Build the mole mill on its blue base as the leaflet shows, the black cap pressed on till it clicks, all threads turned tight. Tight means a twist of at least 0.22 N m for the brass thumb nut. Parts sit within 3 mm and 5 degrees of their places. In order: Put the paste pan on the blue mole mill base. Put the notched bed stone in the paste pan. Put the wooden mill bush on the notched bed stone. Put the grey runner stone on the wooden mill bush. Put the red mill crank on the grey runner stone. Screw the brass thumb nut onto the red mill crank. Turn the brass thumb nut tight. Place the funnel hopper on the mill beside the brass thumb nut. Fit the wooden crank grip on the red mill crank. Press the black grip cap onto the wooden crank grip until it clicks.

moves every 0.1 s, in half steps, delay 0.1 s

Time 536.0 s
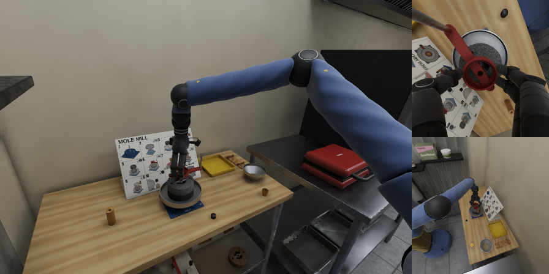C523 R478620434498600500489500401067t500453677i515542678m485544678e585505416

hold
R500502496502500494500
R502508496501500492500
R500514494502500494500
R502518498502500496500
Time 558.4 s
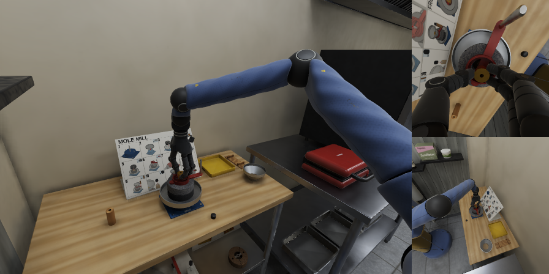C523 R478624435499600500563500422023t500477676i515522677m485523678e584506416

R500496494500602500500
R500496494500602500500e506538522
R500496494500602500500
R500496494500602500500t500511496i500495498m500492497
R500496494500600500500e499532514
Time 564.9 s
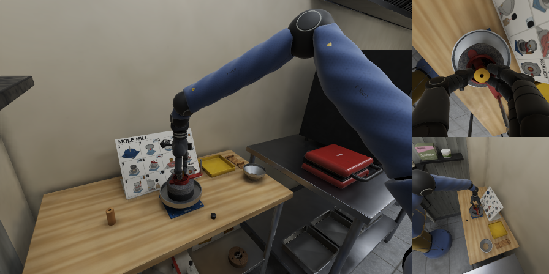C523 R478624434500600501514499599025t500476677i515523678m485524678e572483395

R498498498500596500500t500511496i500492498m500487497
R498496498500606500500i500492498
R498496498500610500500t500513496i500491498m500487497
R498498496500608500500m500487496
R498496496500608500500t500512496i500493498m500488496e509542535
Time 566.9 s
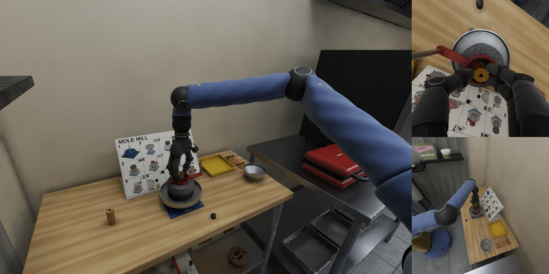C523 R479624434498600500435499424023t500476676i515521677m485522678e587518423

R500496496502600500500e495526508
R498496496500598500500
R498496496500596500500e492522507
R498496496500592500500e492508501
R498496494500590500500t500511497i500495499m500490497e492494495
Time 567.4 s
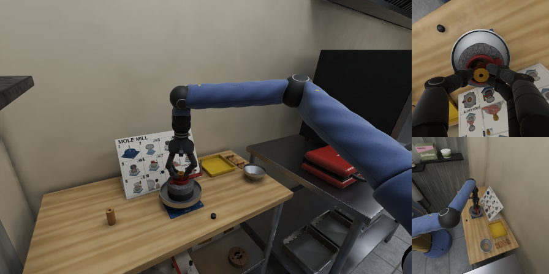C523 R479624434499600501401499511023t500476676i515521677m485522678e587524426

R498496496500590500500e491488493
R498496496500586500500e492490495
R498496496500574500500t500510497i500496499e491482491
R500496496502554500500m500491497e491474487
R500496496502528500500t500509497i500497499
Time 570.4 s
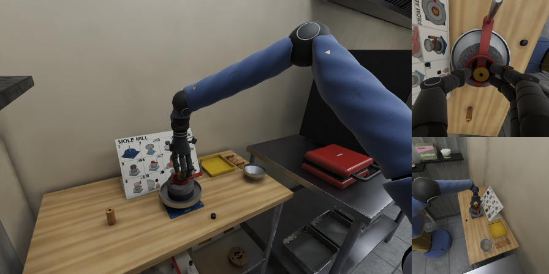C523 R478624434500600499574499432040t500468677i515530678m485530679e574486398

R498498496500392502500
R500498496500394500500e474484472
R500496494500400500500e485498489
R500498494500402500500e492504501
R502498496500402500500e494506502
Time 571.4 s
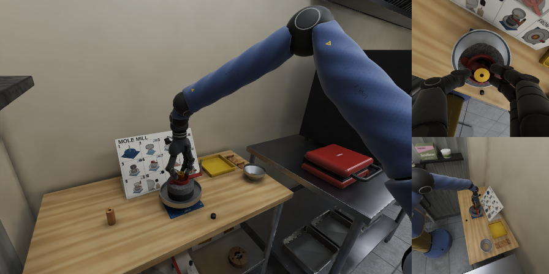C523 R478623434501600501552499586040t500468677i515530678m485530679e570481391

R502498496500416500500e496506504
R500496498500436500500e494506504
R500498498500464500500
hold
hold
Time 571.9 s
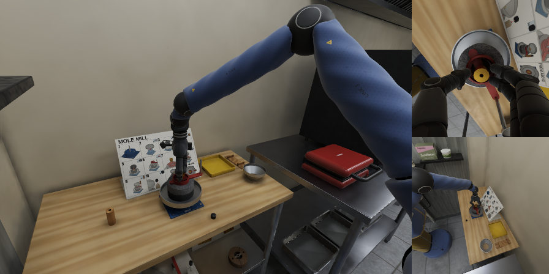C523 R478624434500600501497499600040t500468677i515530678m485530679e570480391

hold
Rt500506500i500495500m500494500e499514512
R500500496
Rt500506500i500495500m500494500e499516514
Rt500506500i500495500m500494500
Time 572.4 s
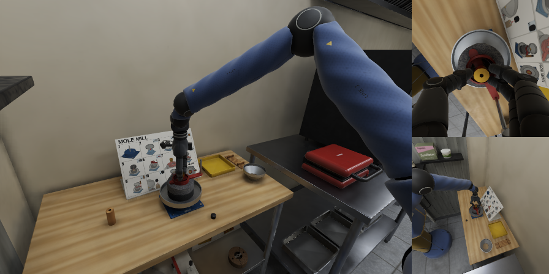C523 R478624433500600501497499600029t500474677i515526678m485525679e571482392

Ri500495500
R498496496500504500500t500503499i500499500m500497499
R498496498500522500500t500508497i500496498m500493497
R498498498500546500500t500512495i500493497m500490496
R498498498500574500500t500509497i500494498m500491497
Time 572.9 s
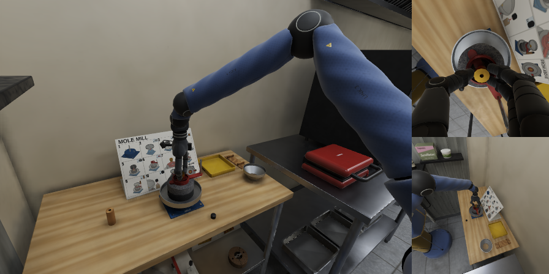C523 R478624433500600501514499599024t500477677i515523677m485523678e572483395

R498496498500596500500
R498496498500606500500t500510497i500494499m500490497
R498496498500608498500t500511496i500493498m500489497
R498496498502610498500
R500496498502610500500m500490497
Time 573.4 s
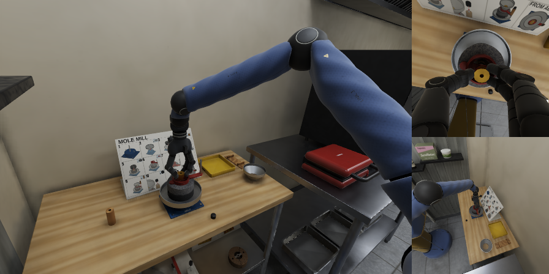C523 R477624434501600500588500547023t500477676i515523678m485523678e577493405

R500496496502610500500t500510497i500494498e513540535
R500496496500608500500
R500496496500606500500m500491497
R500496496500604500500
R500496496500604500500t500509497e506538524
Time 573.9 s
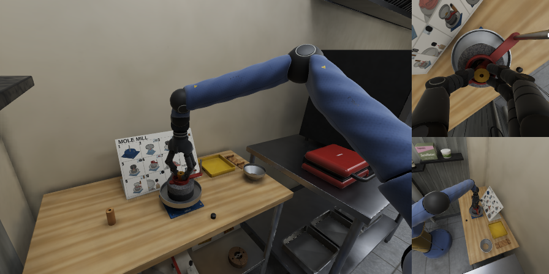C523 R478624435499600499592500461023t500477677i515522678m485523678e581501412

R500496496500602500500i500495499m500492498
R500496496500602500500
R500496496500604500500
R500496494500602498500t500508497e499536518
R500496494500600498500i500496498m500493497
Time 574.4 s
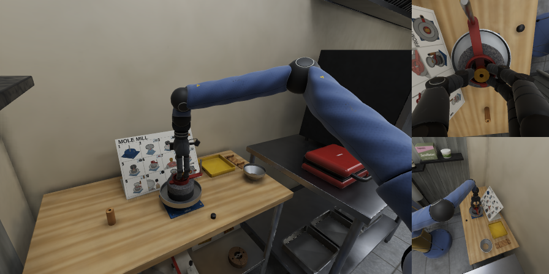C523 R478624435499600500513500401023t500477677i515522678m485523678e585512420

R498496494500600500500m500493498
R500496494500600500500i500497499m500494498e501532516
R500496496500598500500t500509497i500496499m500493498
R498496494502598500500t500510497i500495499
R498496494502598500500e497528510
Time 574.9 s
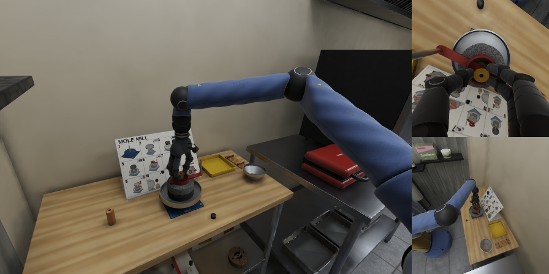C523 R479624434499600501429500429024t500476677i515522678m485523678e587520424

R498496496500598500500
R498496496500598500500
R498496496500596500500e497524508
R498496496502592500500t500508497i500496499e494506500
R498496496502592500500i500497499m500494498e492498497
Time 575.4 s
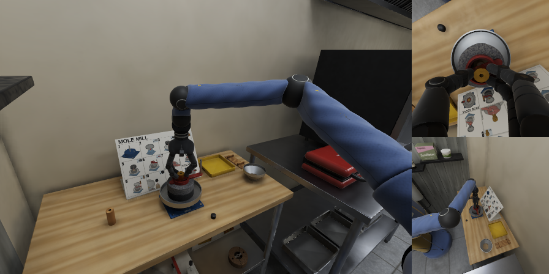C523 R479624434499600501400499510024t500476677i515522678m485522678e587525426

R498496496500590500500e491488493
R498496496500586500500e494490494
R498496496502574500500e491482491
R498496496502558500500e493474486
R498496496500532500500
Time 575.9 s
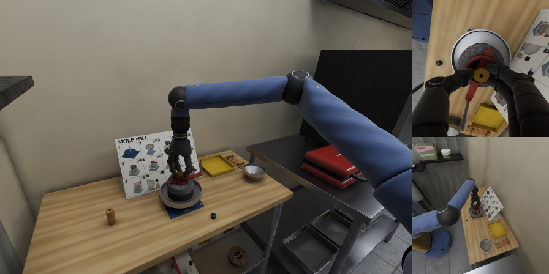C523 R478624434500600501428499569024t500476677i515522678m485523678e585521424

Rt500509497i500496499m500493498e498494496
R500496498t500508497i500497499m500494498
Rt500507498i500498499m500495498
Rt500505499m500496499
R498494498t500501500i500499500m500499500e496494496
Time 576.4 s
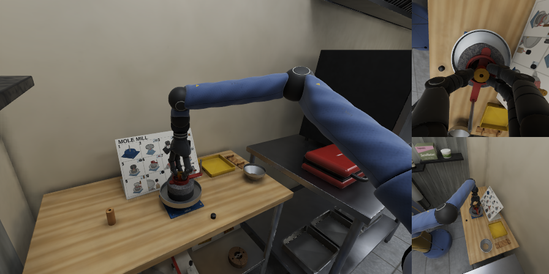C523 R478624434500600501434500575024t500476677i515523678m485523678e585518423

R498494498500496500500t500499500i500501500m500501500e495486492
R500494496502476500500t500498500i500502500m500502500e497486492
R500496496500452500500t500497499i500504500m500504500
R500496498500424500500t500496499i500505500m500505500e497482490
R502498500500406500500t500494499i500506500m500507499
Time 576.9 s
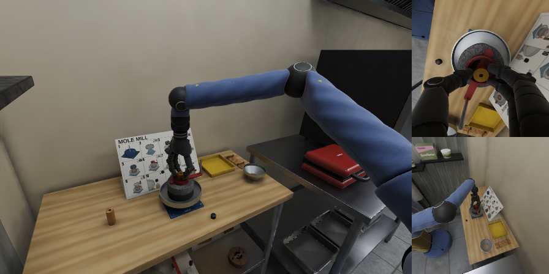C523 R478624434500600501418499557030t500473677i515525678m485526679e585515421

R502496498500398500500t500496500m500505500e497472484
R500498498500396500500m500503500
R498496500500396500500e493472482
R500498500500396500500
R498496498500398500500e488470479
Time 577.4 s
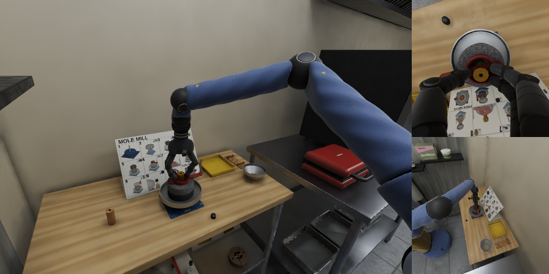C523 R478624434499600501409499459040t500468677i515530678m485531678e584505416

R498498498500398500500
R498496498500396500500e484470475
R498498498500396500500
R498496496500396500500e480470473
R498498498500394500500
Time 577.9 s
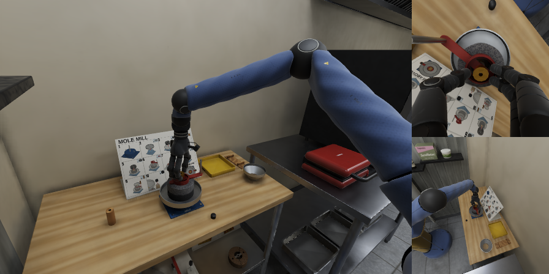C523 R478624434499600500481500402040t500468677i515530678m485531678e580496408

R498496498500392500500e476470468
R498498496500392500500
R498496496500392500500e473470464
R498496496500392500500
R498496496500392500500e471472462
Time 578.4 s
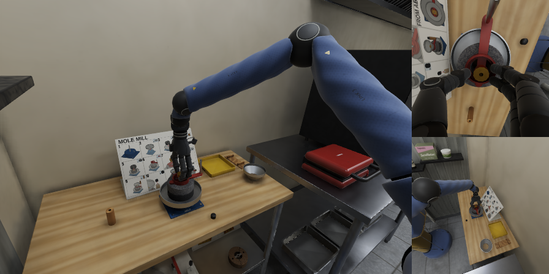C523 R478624434500600499572500430040t500468677i515530678m485531678e574486399

R498498496498390500500
R500498496500394500500
R500498496500398502500e487494485
R500496494500400502500e496504500
R502498496500402500500e496508506
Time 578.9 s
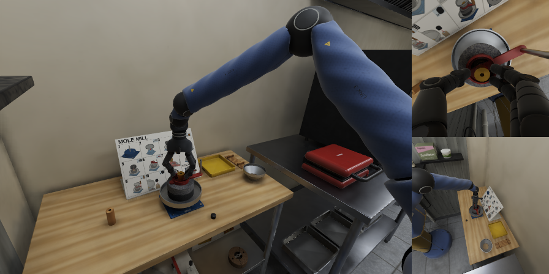C523 R477624434500600500598500520040t500468677i515530678m485531678e570482391

R502498496500402500500e494506504
R500498494500402500500e494506504
R500496496500402500500e494506502
R500496496500402500500e494506502
R502498496500402500500e496506504
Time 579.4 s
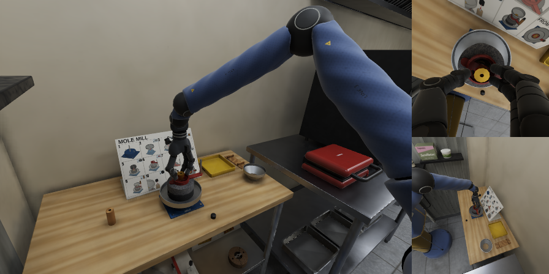C523 R478624434501600500545499589040t500468677i515530678m485531678e569481391

R502498496500416500500e496506504
R502496498500434500500e496508504
R500496498500462500500
R500496498500486500500
hold
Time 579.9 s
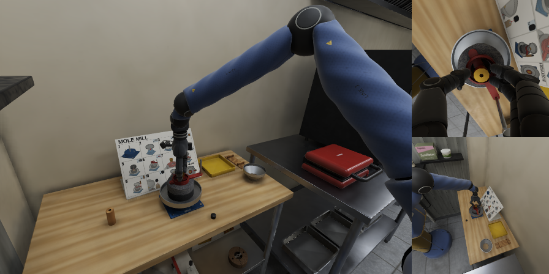C523 R478624434500600501497499600040t500468677i515530678m485531678e570481391

hold
R498500496t500503500i500498500m500497500e497514512
Rt500510500i500490500m500489500e499518518
Rt500505499i500496500m500495499
Rt500502500m500497500
R500498496t500501500i500499500m500499500
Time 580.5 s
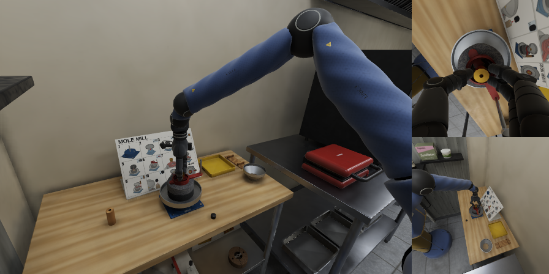C523 R478624434500600501497499600028t500474676i515525678m485524678e571482392

R500498496500502500500t500510497i500493498m500492498
R500498496500522500500t500518494i500486496m500485496
R498496498500546500500t500519493i500486496m500484495
R498496498500576500500t500516494i500488496m500485495
R498496498500598500500t500517494i500487496m500485495
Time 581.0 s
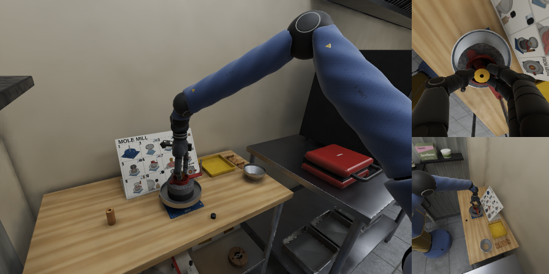C523 R478624434500600500520500598022t500477676i515522677m485523678e573485396

R498496498500608500500i500488496
R498496498500612498500t500516494
R498496498502612498500t500515494i500489496m500486495
R498496498502610500500t500514495i500490497m500487496
R500496498502608500500
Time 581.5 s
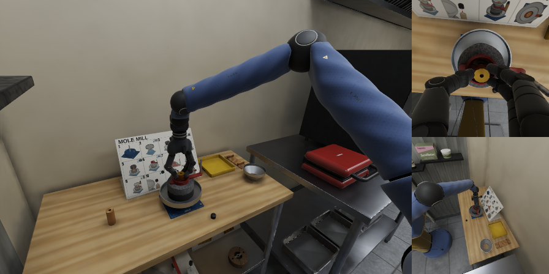C523 R478625434501600500589500545022t500477676i515522677m485523678e577493405

R500496498500606500500t500513495i500491497m500488496e510540531
R500496496500606500500
R500496496500606500500t500512495
R500494496500606500500m500489496
R500494496500604500500e504538524
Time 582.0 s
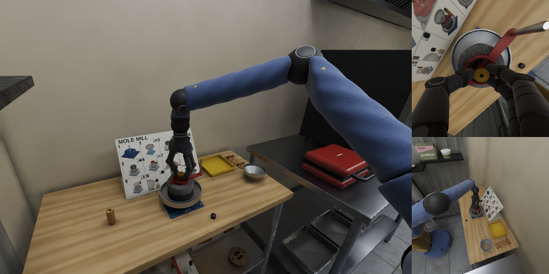C523 R478625435499600499582500443023t500477676i515522677m485523678e583505416

R500496496500604500500
R500494496500602500500
R500494496500600500500
R500494496500600500500t500514495m500488496e499532516
R500494494500602500500
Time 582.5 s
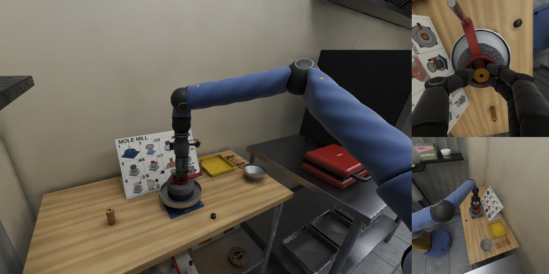C523 R478625435498600500502500400023t500477676i515522677m485523678e586514421

R500494494500602500500
R498494494500600500500e497530512
R498494496500600498500
R498494494502600500500
R498494496502600500500
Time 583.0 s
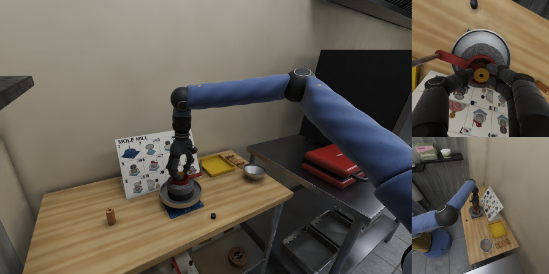C523 R479625434499600500427499431023t500477676i515521677m485522678e587520424

R500494496500600500500e497524508
R498494496500588500500e494502498
R498494496500570500500e491478489
R498494494500544500500t500514495m500490497e491476489
R498494498502520500500
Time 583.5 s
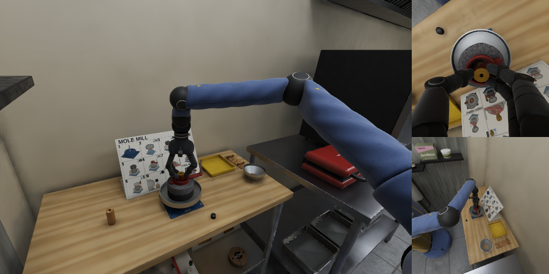C523 R479625434500600501400500509022t500477676i515520677m485523678e586520424

Ri500494498
hold
Rt500513495i500495498
R498496500500516500500e498490494
R498496500500536500500e493472484
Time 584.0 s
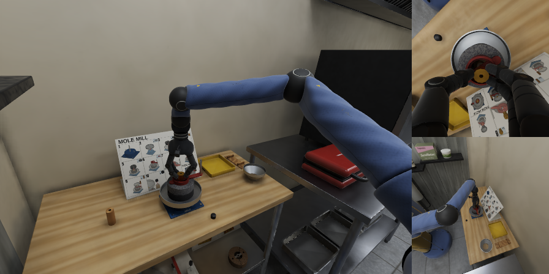C523 R479625434500600501402500518022t500477676i515520677m485523678e586519423

R498496498500550500500e490462479
R498496498500552500500e490462479
R500496498502538500500e493474484
R500496496502518500500
Rt500515495i500493498m500489496
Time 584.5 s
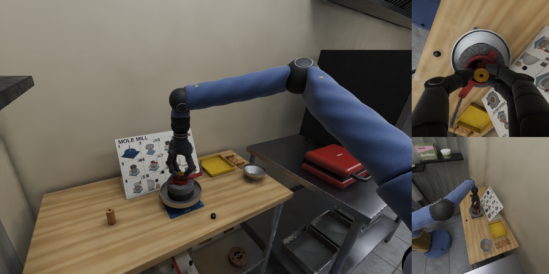C523 R479624434500600502413499549023t500476676i515521677m485523678e584511419

hold
Rt500513495i500494498m500489496
Rt500506498i500497499m500495498
R498494498t500499500i500501500m500500501
R498492498t500498500i500502500m500502500
Rt500497500i500503500m500503500
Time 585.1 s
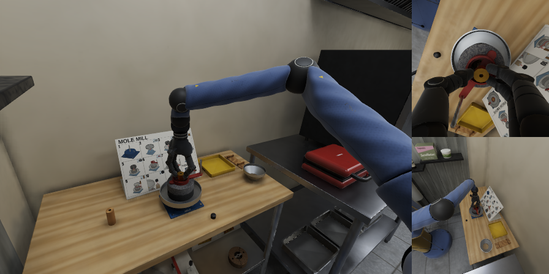C523 R478624434500600502413499550026t500474677i515522677m485524679e584511419

R500486498t500497500i500504500m500504500
R500472498t500491500i500511501m500510500
R506450500500496500500t500483500i500518501m500517500e507476489
R514432503500490500500t500477500i500525501m500523500e514454479
R537438515500474500500t500474500i500528500m500527499e533448480
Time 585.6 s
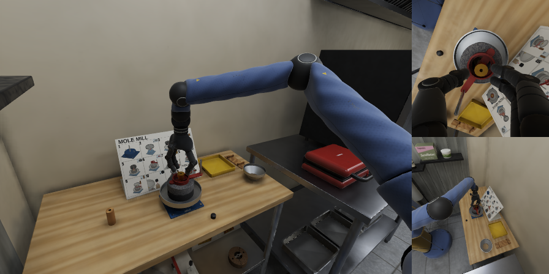C523 R480615435500600502412499547059t500458677i515539678m485540679e586504416

R563460531500452500500t500473500i500529500m500528500e554460492
R579486542498432500500t500475500i500527499m500527499e564474501
R579502542498416500500t500474500i500526500m500527500e560480501
R573510539500408500500i500518499m500518499e552482498
R569510535500406500500e548482496
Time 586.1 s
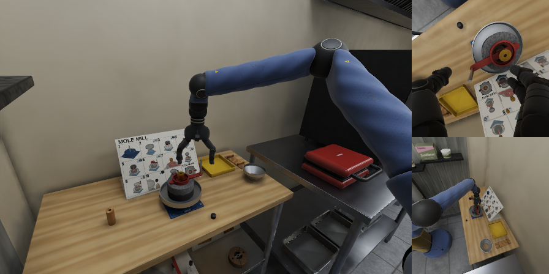C523 R499612445499600501401499485139t500418677i515580679m485581679e603495414

R569508533500404500500e544480495
R569510533500404500500t500499500e540482493
R569508535500406500500i500501500e535482491
R567510535500408498500e529484490
R565508535500410498500e519482489
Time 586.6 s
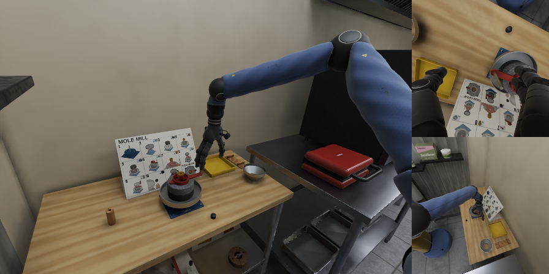C523 R517615455498600499448499414146t500415677i515583678m485583678e614489411

R563508533500410494500e503480484
R563506531499412490500
R558508530501416486500e483492493
R556506528503420484500e488506507
R558510528506418479500e493512511
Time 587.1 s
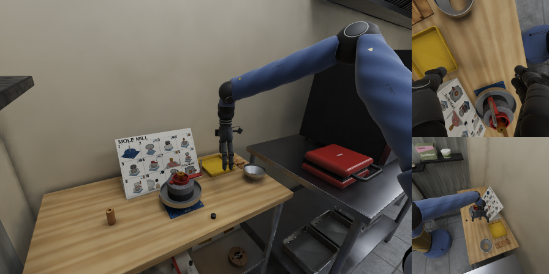C523 R533617464508600501525499403146t500415677i515584678m485583678e615485408

R560510528512414475500e499514510
R562508527518414475500e525524518
R564508527524414476500e565540531
R568510529529416480500e595546533
R577510532533422481500e602528516
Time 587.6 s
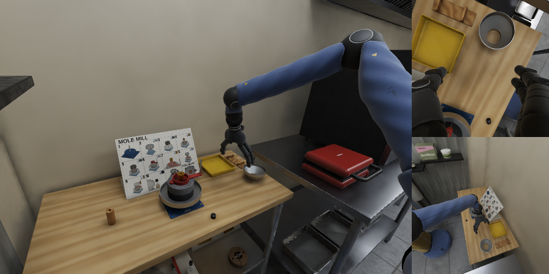C523 R551621473516594529586501449146t500415677i515583678m485583678e628491413

R585512538539436485500e598512501
R591512541541454489500e600518498
R593522543539470491500e613554514
R590538543532486496500e621602535
R575554536522496498500e608628544
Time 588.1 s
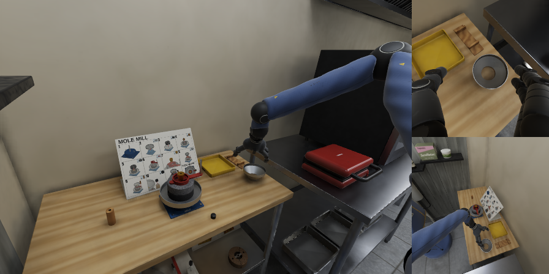C523 R574627486508578561599501486146t500415677i515583678m485583678e657502416

R546562523e573626543
R519554509506502500500e541604535
R504536500e520574525
R500520496e513544513
R500510496e509526507
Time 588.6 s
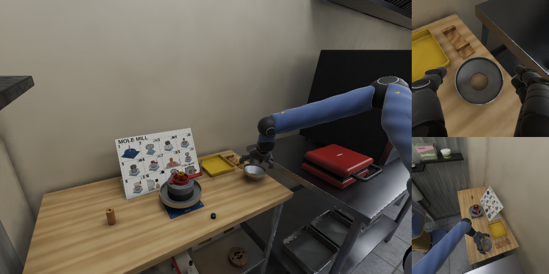C523 R581639489509575565599501485146t500415677i515583678m485583678e667523423

R500504496
hold
hold
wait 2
R498508498
R498522500
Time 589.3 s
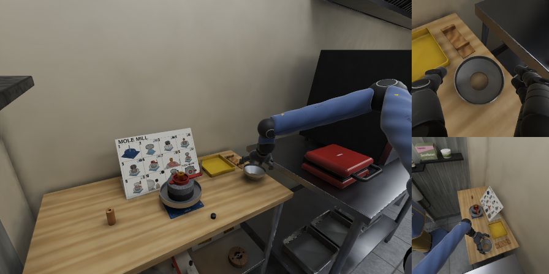C523 R581640489509575565599501485146t500415677i515583678m485583678e667525424

R498532500e507540512
R498534500500498500500e515556513
R500530498e513546511
R500520498
R498510496
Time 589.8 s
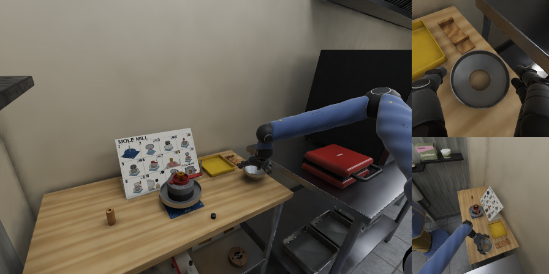C523 R581649490509575565599501486146t500415677i515583678m485583678e668532426

R498504496
hold
hold
hold
Rt500505499i500494500m500494500
R500496496
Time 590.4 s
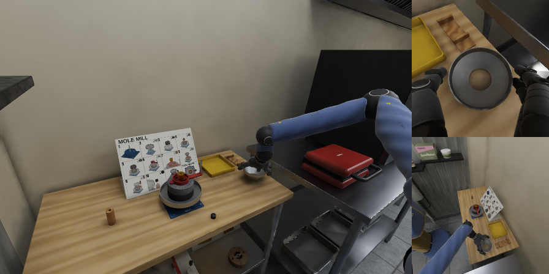C523 R580651490509575565599501486145t500415677i515583678m485583678e668534426

R502496496t500504500
Rt500503500i500495500m500495500
Ri500495500m500495500
Rt500503500i500495500m500495500
Rt500503500i500495500m500495500
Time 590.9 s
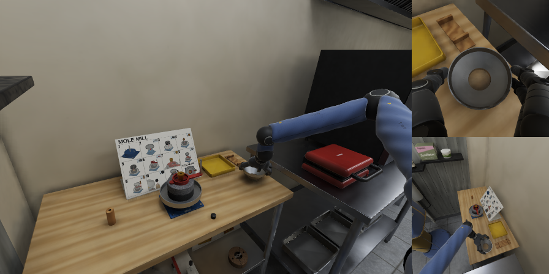C523 R581651490508575565599501486127t500423677i515572678m485573678e668534426

Rt500504500i500495500m500499500
Rt500499500i500494500
Rt500504501i500497501m500496501
Rt500509502i500494501m500492501
Rt500515503i500491502m500489502
R500490498t500514502m500490501
R500478498t500515502i500489501m500489501
R498458496
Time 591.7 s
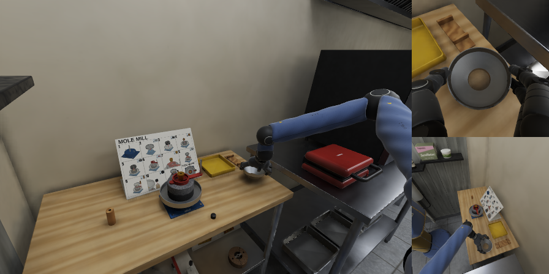C523 R581649490508575565599501486124t500424677i515571678m485571678e669533426

R496438494
R487416491m500489501
R475394484500498500500e499452482
R458388475500496500500e485442483
R441394466500494498500e471444488
